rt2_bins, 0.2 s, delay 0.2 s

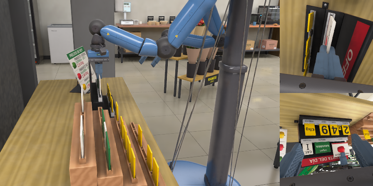R 345 -105 1058, 55 51 -66, -66 75 2, 94. L 584 181 1055, 0 0 -100, 98 20 0, 3. Base. Camera 401 1322 1383, -1 -94 -34, -100 1 2

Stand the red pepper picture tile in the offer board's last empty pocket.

0 128 128 128 128 128 128 0 128 128 126 127 129 127 254 128 128 128
